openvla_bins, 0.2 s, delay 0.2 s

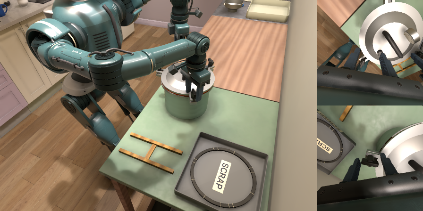R 134 -46 804, 6 72 69, -52 -57 64, 52. L 87 -241 894, 5 71 70, 21 68 -70, 51. Base. Camera 1486, -5 -71 -70

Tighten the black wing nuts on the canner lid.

128 128 128 122 71 75 120 142 127 128 125 71 70 118 128 128 128
